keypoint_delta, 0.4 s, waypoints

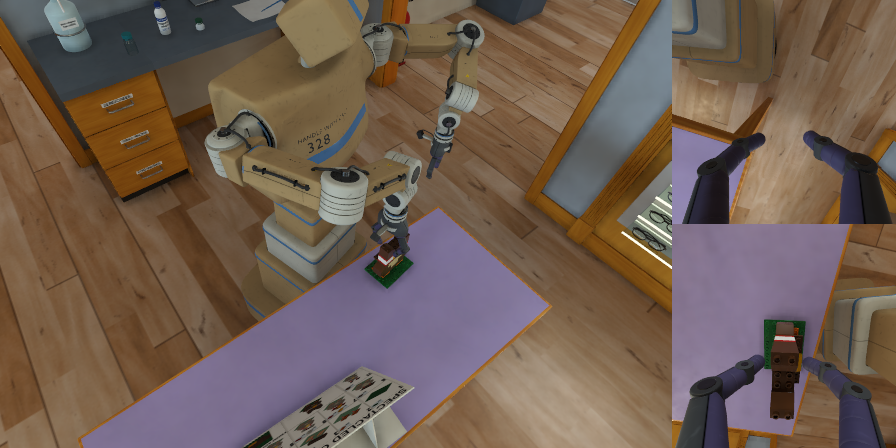R 166 990 658, 0 100 0, -71 0 71, 43, tips 0 -30 146, 0 29 146. L 360 1054 1023, 0 100 0, 51 0 86, 43, tips 0 31 146, 0 -29 147. Base. Camera 1861, 2 80 60, 100 -2 0

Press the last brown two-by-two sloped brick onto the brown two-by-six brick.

R465452524503501497495501502t500499500i500500500 L500500500504501504497501497t500500500i500500500 B500500500
